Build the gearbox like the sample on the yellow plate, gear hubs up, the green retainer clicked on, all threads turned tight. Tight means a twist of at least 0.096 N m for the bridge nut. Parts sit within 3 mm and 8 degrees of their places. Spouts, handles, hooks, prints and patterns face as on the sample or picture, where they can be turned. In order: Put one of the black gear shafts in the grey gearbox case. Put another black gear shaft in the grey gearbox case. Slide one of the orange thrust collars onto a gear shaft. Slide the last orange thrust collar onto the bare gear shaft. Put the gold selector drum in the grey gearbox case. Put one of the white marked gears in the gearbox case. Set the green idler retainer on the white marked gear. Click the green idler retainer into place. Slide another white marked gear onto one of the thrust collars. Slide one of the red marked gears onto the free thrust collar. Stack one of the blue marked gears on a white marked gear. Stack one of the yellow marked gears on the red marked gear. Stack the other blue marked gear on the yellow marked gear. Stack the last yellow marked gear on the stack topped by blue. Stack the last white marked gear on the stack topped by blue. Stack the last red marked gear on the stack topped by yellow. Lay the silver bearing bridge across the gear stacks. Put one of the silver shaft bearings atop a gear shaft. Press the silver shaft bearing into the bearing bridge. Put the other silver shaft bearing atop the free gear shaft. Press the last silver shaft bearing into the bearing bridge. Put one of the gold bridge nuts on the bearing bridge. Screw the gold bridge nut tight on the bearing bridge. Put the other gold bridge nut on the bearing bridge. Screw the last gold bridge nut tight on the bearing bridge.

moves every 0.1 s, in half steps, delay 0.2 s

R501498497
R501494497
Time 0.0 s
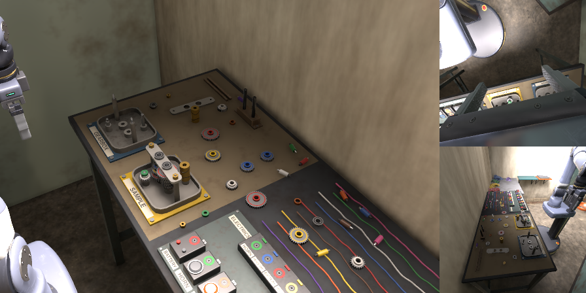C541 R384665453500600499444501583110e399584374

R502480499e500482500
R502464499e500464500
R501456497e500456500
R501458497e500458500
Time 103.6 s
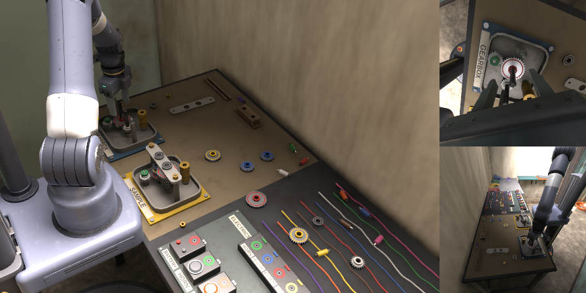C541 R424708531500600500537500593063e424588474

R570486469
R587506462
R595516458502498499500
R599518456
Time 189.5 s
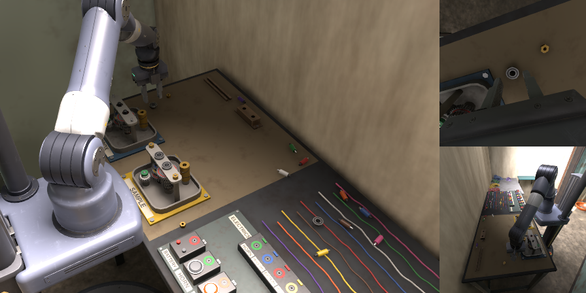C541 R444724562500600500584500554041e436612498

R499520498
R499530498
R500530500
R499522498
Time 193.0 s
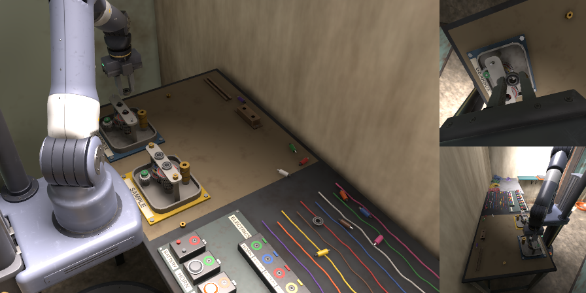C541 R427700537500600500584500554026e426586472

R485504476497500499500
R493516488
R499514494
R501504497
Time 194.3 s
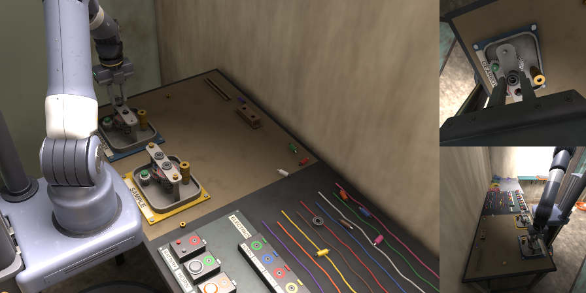C541 R423704531501600499584500554026e424586472

R500506500
hold
R501504497
hold
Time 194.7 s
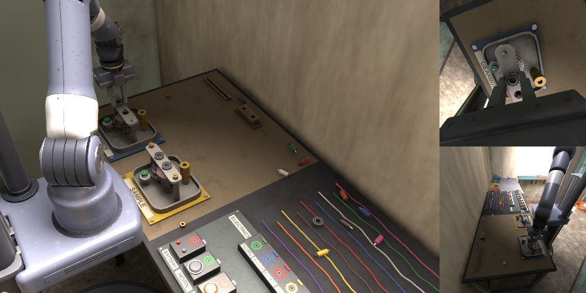C541 R424706531501600499584500554026e424587473

hold
R501504497501500502510
R501504497501500502509
hold
hold
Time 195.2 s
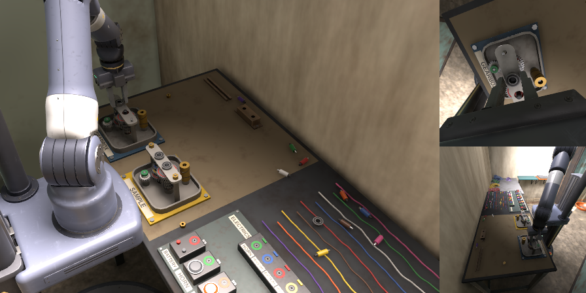C541 R424707531500600499584501554035e424587473

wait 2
R499492498
R499486498
R501482497
R501484497
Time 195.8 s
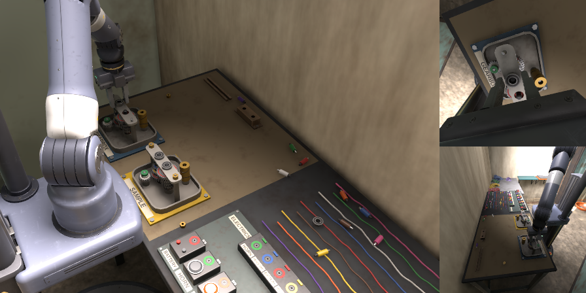C541 R424706531500600499584501554035e424587473

R501490497
hold
hold
R502498499500500500480
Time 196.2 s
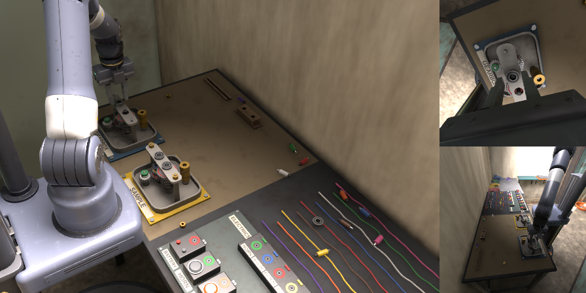C541 R423703531500600499584501554035e424586471

hold
hold
hold
hold
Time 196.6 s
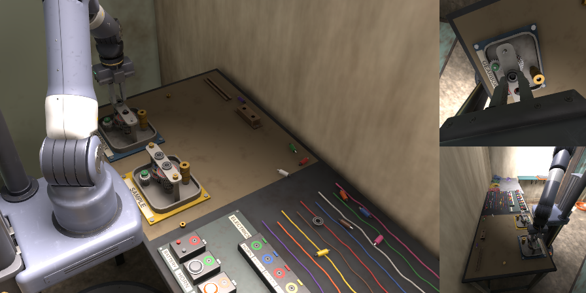C541 R424703531500600499584501554015e424586471

hold
R499502498
R499508498
R501512497
R501514497
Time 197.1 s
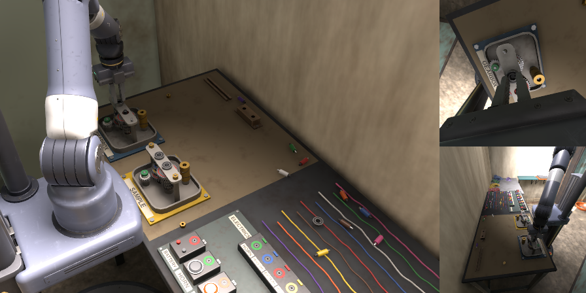C541 R423704531500600499584501554015e424586472

R501522497
R503528496
R502534495
R502540495
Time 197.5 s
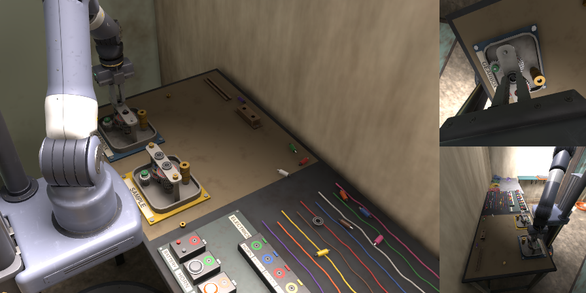C541 R423704531500600500584500554015e424586472

R502544495
hold
R501502502
hold
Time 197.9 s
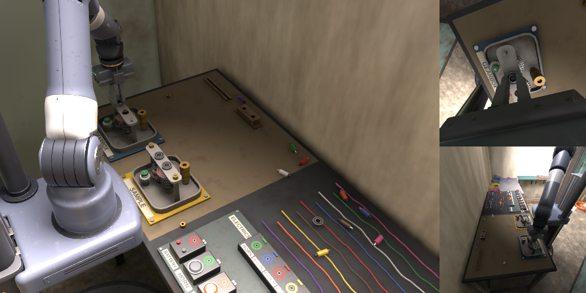C541 R423704531500600500584500554015e424586473

hold
hold
hold
R501500497
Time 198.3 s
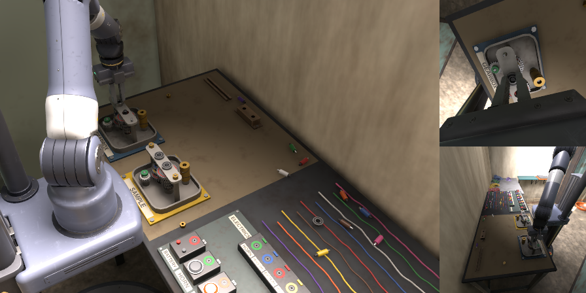C541 R423704532500600499584501554015e424587473

hold
R501498497
R502496499502500499500
R503494496502500499522
R503496494
R502502492
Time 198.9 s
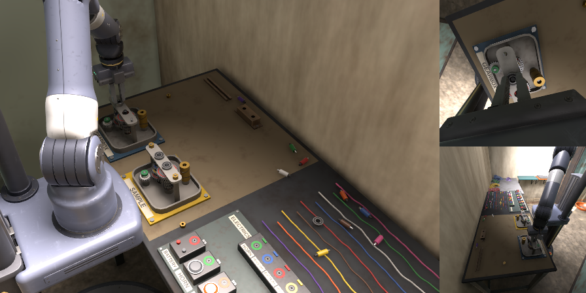C541 R423704532500600499584500554015e424586472

R502512495
R501516497
hold
R501500497
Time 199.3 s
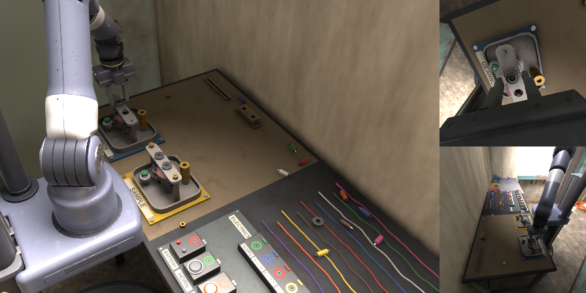C541 R424706531500600500584500554037e424587473

R501498497501500502463
hold
hold
hold
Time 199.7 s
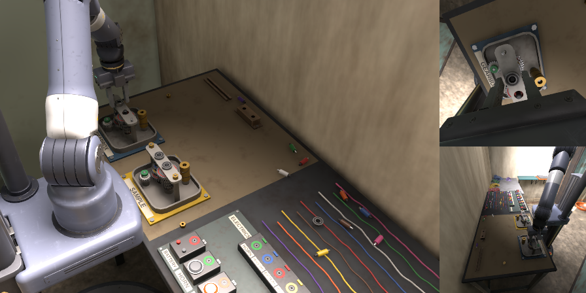C541 R424706531500600500584500554032e425587473

hold
hold
R502498499505500502500
R502496499511500503500
R502496499514500504500
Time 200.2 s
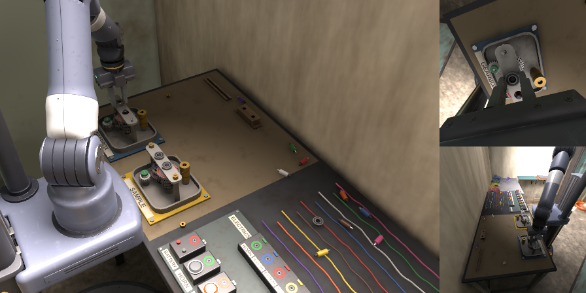C541 R424706531499600501584500554026e425586472

R502496499512500505500
R502498499
R500500500503500501500
R500502500
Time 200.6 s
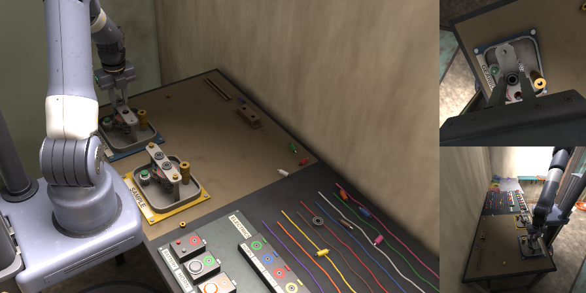C541 R424706531496600509584499554026e426585470

R501504497
R501504497
R501506497
hold
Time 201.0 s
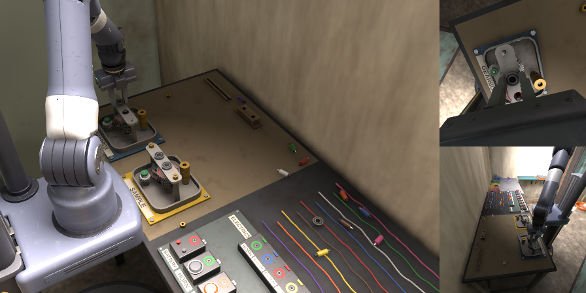C541 R424706531496599509584498554026e426585470

hold
hold
R501504497500500500510
R501504497500500500509
hold
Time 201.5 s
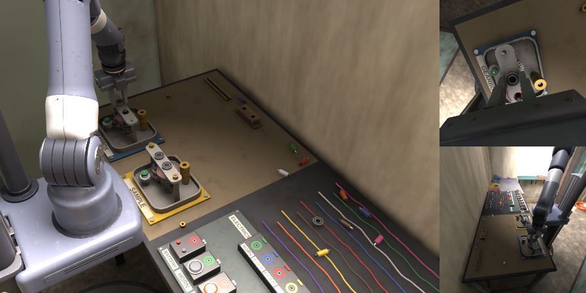C541 R424707531496599510584498554026e426585470

hold
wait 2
R501492497495500498500
R501484497489500497500
R499482498488500495500
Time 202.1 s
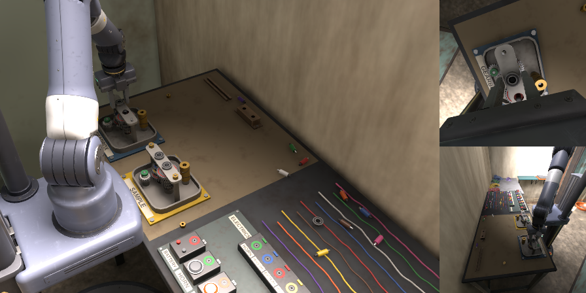C541 R424707531496600509584498554035e425585470

R500484500488500495500
R500490500
R501496497497500499500
hold
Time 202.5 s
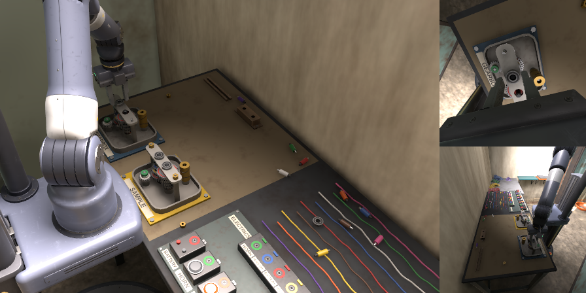C541 R424704532499600500584500554035e425586471

R501498497500500500480
hold
hold
hold
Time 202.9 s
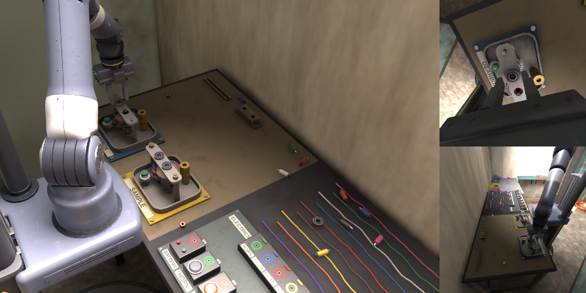C541 R424703531500600500584501554029e425586471

hold
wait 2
R501506497
R501512497
R499514498
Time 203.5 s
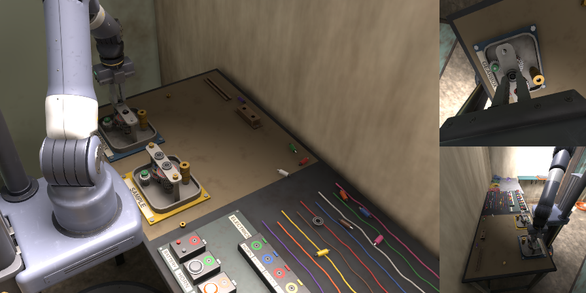C541 R424704531500600500584500554015e425586471

R500514500
R500520500
R502524499
R502528499
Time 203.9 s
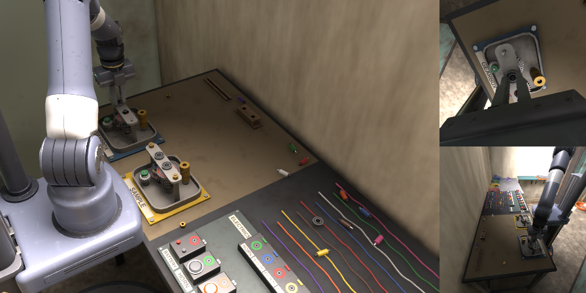C541 R424706531500600500584501554015e425587473

R501532497
R501534497
hold
hold
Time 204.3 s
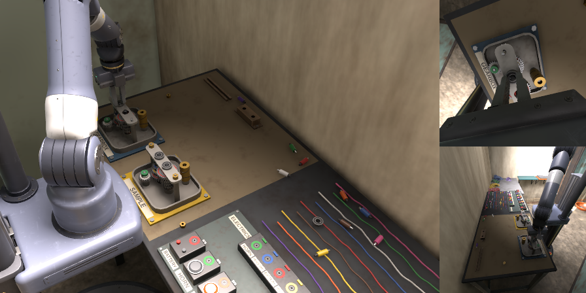C541 R424706531500600500584500554015e425587473

R501520497
R501506497
R506478494
R515452490500500500526
R535454477
R555476463
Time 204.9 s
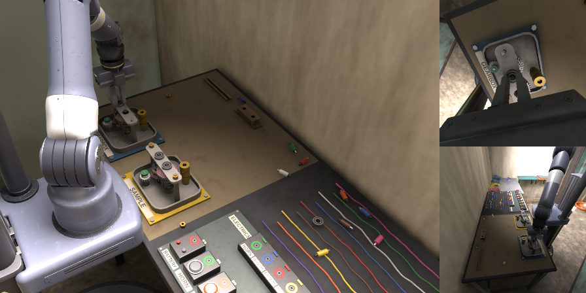C541 R424704531500600499584501554015e425586471

R575496450
R587506442502500499500
R590512440
R592512439
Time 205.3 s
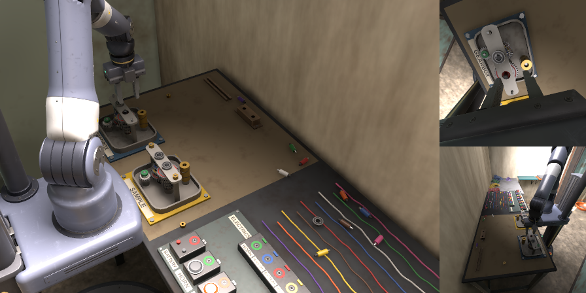C541 R437699523499600500584501554041e431581462

R592514439
R591514437
R589514438
R590514440
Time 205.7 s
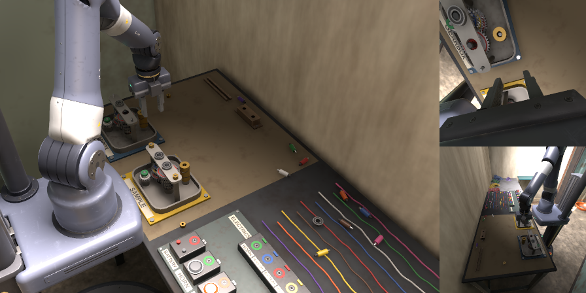C541 R457702510499600501584500554041e439580457

R592514439
R590514440
R592514439
R592514439
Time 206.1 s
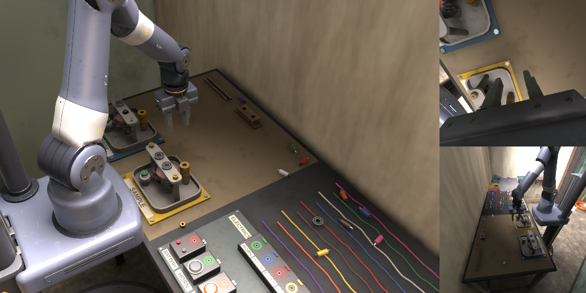C541 R477705497499600501584500554041e448580453

R590514440
R590514440
R590514440
R590514440499500498500
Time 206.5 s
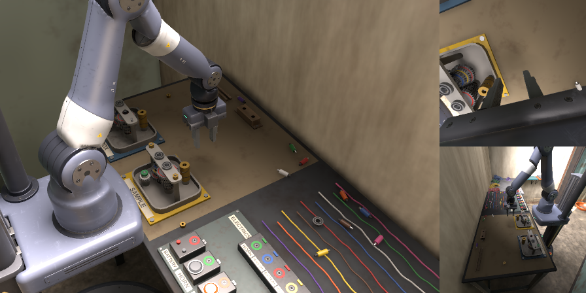C541 R496708484499600501584500554041e459583450

R590514440
R592514439
R590514440
R588514439
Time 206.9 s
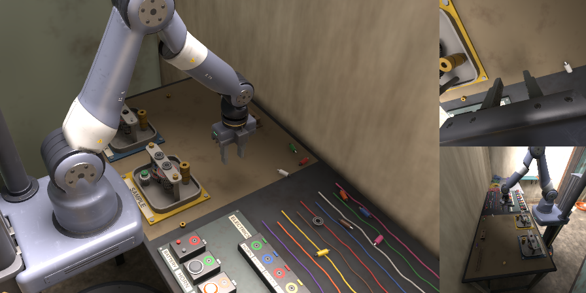C541 R516711471499600501584500554041e471588445

R588514439
R587514442
R589514441
R588514439
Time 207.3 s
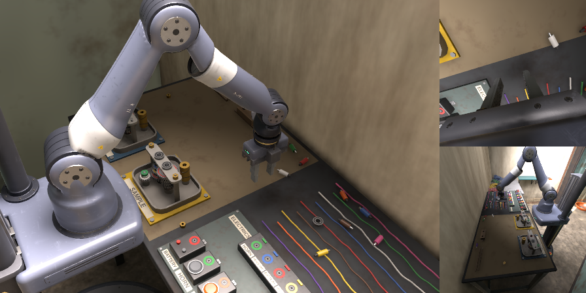C541 R536714459499600501584500554041e483595440

R589514438
R587514442
R576518448
R567524455
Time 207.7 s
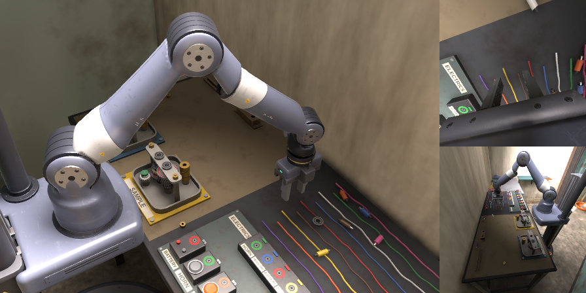C541 R553717447499600501584500554041e492603435

R541526471
R519524485
R504514495
hold
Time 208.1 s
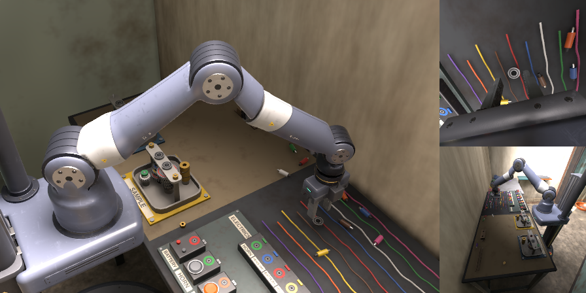C541 R568723438499600501584500554041e501615430

hold
hold
R498498501
hold
R496498502
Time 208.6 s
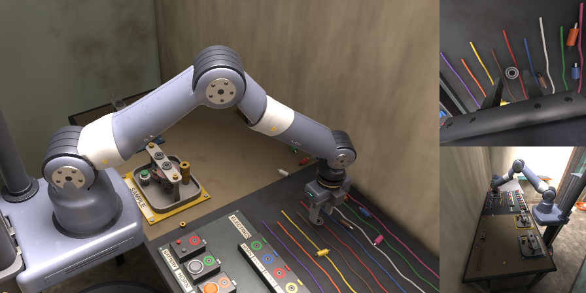C541 R568724438499600501584500554041e502615430

R496498502
hold
R498498501
hold
R497500499
R497514499499500498500
